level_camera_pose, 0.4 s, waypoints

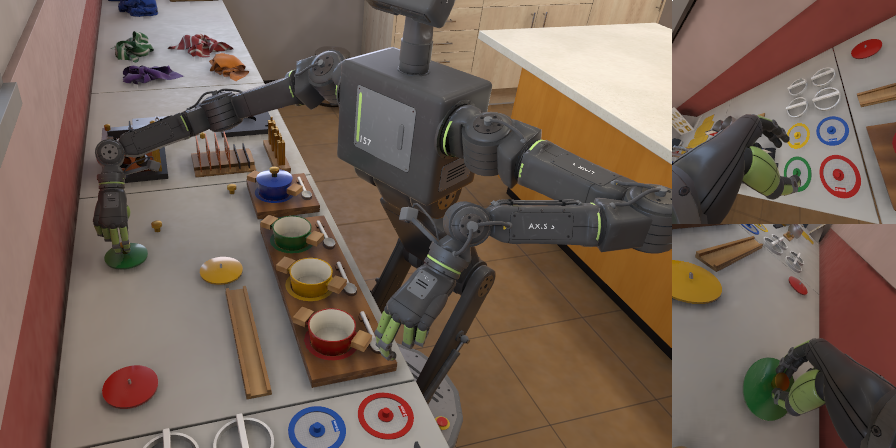R -486 891 1193, 0 100 1, 17 1 -99, 20, tips 15 30 124, 24 65 124, 6 65 124, -10 40 61, -21 40 55. L 140 706 707, 1 100 0, 73 0 68, 52, tips 15 -13 124, 24 -81 126, 6 -80 125, -10 -40 66, -22 -39 60. Base. Camera 936, 2 56 83, 100 -4 0
R379723548500600501517501401020t500500500i500500500m500500500r500500500l500500500 L535676427501600500573500568052t500500500i500500500m500500500r500500500l500500500 B500500500

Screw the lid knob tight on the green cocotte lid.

R379724549500600502450502413005t502517495i499493498m500491497r500500498l500500498 L535676427501600500573500568053i500499500
